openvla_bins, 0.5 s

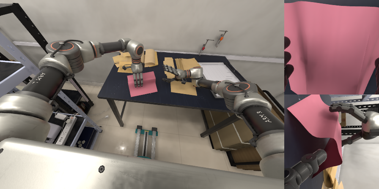R 167 -127 714, -98 15 10, -17 -60 -78, 89, tips 0 -17 145, 23 91 138, 0 90 138, -23 91 138. L -37 -121 729, 0 62 79, -18 -77 61, 125, tips 0 75 145, 23 -66 147, 0 -67 147, -23 -66 147. Camera 1319, 0 -62 -79

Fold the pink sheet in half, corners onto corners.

128 128 128 128 128 128 180 128 128 128 128 128 128 128 128 128 128 128 128 152 116 120 127 127 127 255 128 134 125 128 116 124 128 118 125 128 115 125
